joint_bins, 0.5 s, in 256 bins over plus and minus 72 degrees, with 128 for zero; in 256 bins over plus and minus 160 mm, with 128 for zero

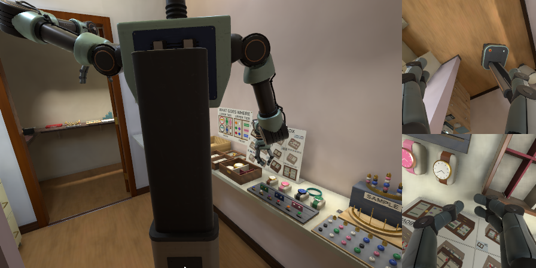R joints 7 20 80 11 -93 -56, 431 -410 97, -10 -15 -98, 60 78 -18, 16, tips 0 -17 145, 12 16 146, -12 16 147. L joints 12 115 104 -63 96 -78, 385 488 613, 0 0 -100, 0 -100 0, 126, tips 0 75 145, 12 -74 147, -12 -74 147. Torso joints 935. Base. Camera -601 -89 569, 96 5 -26, 4 -100 -5

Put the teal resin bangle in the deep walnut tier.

100 162 137 170 149 143 32 128 128 128 128 128 128 128 128 128 128 128 128 128 128 128 255 128 128 128 128 128 128 128 128 128 128 128 128 128
